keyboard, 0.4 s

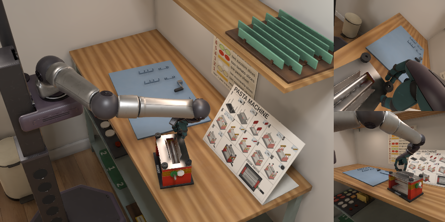R 43 1159 1211, 1 100 1, -50 0 86, 35, tips 15 22 124, 23 72 125, 6 72 125, -10 41 63, -22 40 56. Base. Camera 1290, -1 65 76, 100 1 0

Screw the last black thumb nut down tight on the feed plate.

> d1 w1 q46 x1 ring 0 0 2 little 0 -1 3
